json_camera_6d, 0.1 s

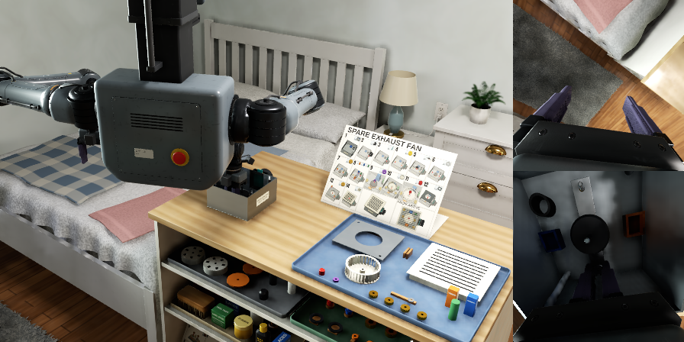R -87 106 1981, -2 90 44, 83 26 -50, 17. L -555 -36 1931, -2 90 44, 98 11 -18, 94. Base. Camera 1004, 2 -90 -44
{"right": {"position": [-0.087, 0.106, 1.981], "rotation": [0.562, -0.359, 0.745, 0.827, 0.261, -0.498], "gripper": 0.017}, "left": {"position": [-0.555, -0.036, 1.931], "rotation": [0.208, -0.431, 0.878, 0.978, 0.107, -0.179], "gripper": 0.094}, "base": [0.000, 0.000, 0.000]}

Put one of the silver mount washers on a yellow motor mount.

{"right": {"position": [-0.087, 0.108, 1.982], "rotation": [0.561, -0.360, 0.745, 0.827, 0.261, -0.497], "gripper": 0.000}, "left": {"position": [-0.555, -0.036, 1.931], "rotation": [0.208, -0.431, 0.878, 0.978, 0.106, -0.180], "gripper": 0.094}, "base": [0.000, 0.000, 0.000]}
